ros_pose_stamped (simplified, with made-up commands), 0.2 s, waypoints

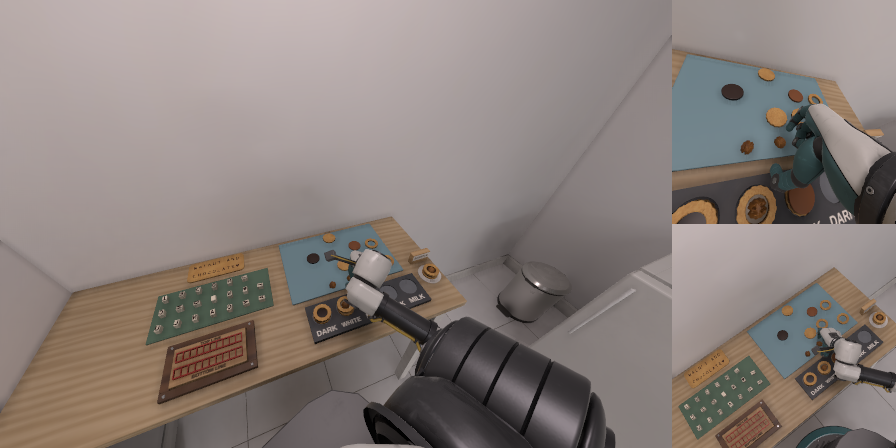R 374 -381 61, 19 16 -97, 64 -77 0, 39, tips 15 10 115, 15 84 116, 6 44 74, -10 41 65, -21 39 59. Base. Camera 60 -60 661, 58 -49 -65, -64 -77 0
pose: {position: {x: 0.3741, y: -0.3806, z: 0.0613}, orientation: {x: -0.932, y: -0.340, z: -0.116, w: 0.042}}
gripper: {position: 0.0386}
thumb: {thumb_x: 0.0148, thumb_y: 0.0101, thumb_z: 0.1153}
index: {index_x: 0.0148, index_y: 0.0836, index_z: 0.1159}
middle: {middle_x: 0.0064, middle_y: 0.0438, middle_z: 0.0738}
ring: {ring_x: -0.0098, ring_y: 0.0406, ring_z: 0.0653}
little: {little_x: -0.0215, little_y: 0.0393, little_z: 0.0594}
base: {forward: 0.0000, left: 0.0000, turn_left: 0.000}

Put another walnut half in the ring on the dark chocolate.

pose: {position: {x: 0.3800, y: -0.4030, z: 0.0490}, orientation: {x: -0.951, y: -0.283, z: -0.118, w: 0.035}}
thumb: {thumb_x: 0.0148, thumb_y: 0.0100, thumb_z: 0.1153}
index: {index_x: 0.0146, index_y: 0.0829, index_z: 0.1152}
middle: {middle_x: 0.0064, middle_y: 0.0440, middle_z: 0.0733}
ring: {ring_x: -0.0099, ring_y: 0.0400, ring_z: 0.0658}
little: {little_x: -0.0207, little_y: 0.0396, little_z: 0.0589}
